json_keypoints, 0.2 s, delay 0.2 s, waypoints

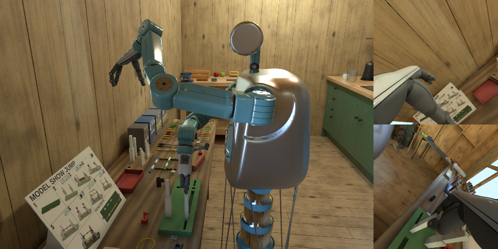R 297 154 148, 1 1 -100, 1 100 1, 1, tips 16 36 124, 16 59 125, 7 45 63. L 541 40 547, 0 0 -100, -100 0 0, 96, tips 15 12 123, 21 -106 124, 4 -106 125. Base. Camera 152 1129 725, 14 -94 -30, -99 -14 -1
{"right": {"points": [295.6, 152.4, 268.1, 296.7, 143.2, 148.0, 296.9, 164.3, 148.3], "thumb": [15.8, 36.2, 123.8], "index": [16.2, 59.5, 124.8], "middle": [6.6, 44.9, 63.0]}, "left": {"points": [540.8, 40.0, 666.7, 482.6, 40.0, 546.8, 598.6, 40.0, 546.6], "thumb": [15.2, 12.0, 123.1], "index": [21.2, -105.7, 124.2], "middle": [4.1, -106.2, 125.3]}, "base": [0.0, 0.0, 0.000]}

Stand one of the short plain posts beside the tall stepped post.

{"right": {"points": [295.5, 152.0, 257.5, 296.2, 143.8, 137.4, 296.6, 164.0, 137.7], "thumb": [17.4, 50.7, 118.6], "index": [18.4, 44.8, 119.5], "middle": [6.5, 44.1, 62.9]}, "left": {"points": [540.9, 40.0, 667.0, 482.8, 39.9, 547.1, 598.8, 40.0, 547.0]}, "base": [-0.5, 0.3, 0.000]}
